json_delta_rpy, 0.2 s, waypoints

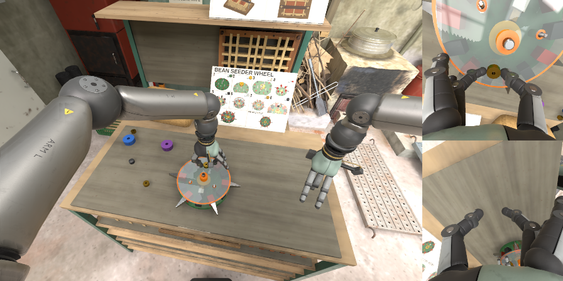R 478 -358 140, -1 0 -100, -90 43 1, 34, tips 0 -27 145, 23 102 129, 0 25 147, -23 101 131. L 581 18 84, 1 1 -100, -10 99 1, 24, tips 0 23 145, 23 -82 144, 0 -19 146, -23 -79 145. Base. Head 0 48. Camera 136 -2 728, 67 0 -75, 0 -100 0

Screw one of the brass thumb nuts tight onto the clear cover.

{"right": {"position": {"x": -0.4, "y": 0.0, "z": 0.3}, "thumb": {"thumb_x": 0.0, "thumb_y": -0.4, "thumb_z": 0.1}, "index": {"index_x": 0.0, "index_y": 0.9, "index_z": 0.3}, "middle": {"middle_x": 0.0, "middle_y": 0.3, "middle_z": -0.7}, "ring": {"ring_x": 0.0, "ring_y": 2.3, "ring_z": -2.3}}, "left": {"position": {"x": -0.7, "y": -1.1, "z": -0.9}, "rotation": {"roll": -0.5, "pitch": -0.3, "yaw": 28.5}, "grip": 0.21, "thumb": {"thumb_x": 0.0, "thumb_y": 1.3, "thumb_z": -0.1}, "index": {"index_x": 0.0, "index_y": -0.3, "index_z": 0.1}, "middle": {"middle_x": 0.0, "middle_y": -2.1, "middle_z": 0.1}, "ring": {"ring_x": 0.0, "ring_y": -0.6, "ring_z": -0.4}}, "base": {"forward": 0.0, "left": 0.1, "turn_left": 0.0}}
